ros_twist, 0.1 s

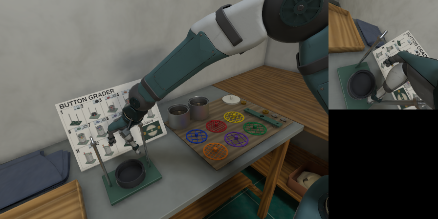R 644 157 164, 1 0 -100, 97 23 1, 96, tips 15 -13 122, 21 105 125, 4 105 125. Base. Camera 177 376 586, 63 -58 -51, -72 -68 -11

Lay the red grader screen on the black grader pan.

twist: {linear: {x: -0.029, y: -0.132, z: 0.116}, angular: {x: 0.02, y: -0.03, z: -0.18}}
gripper: {position: 0.085}
thumb: {thumb_x: 0.000, thumb_y: 0.000, thumb_z: 0.000}
index: {index_x: 0.001, index_y: -0.031, index_z: 0.002}
middle: {middle_x: 0.000, middle_y: -0.028, middle_z: 0.000}
cmd_vel: {linear: {x: 0.000, y: 0.000}, angular: {z: 0.00}}
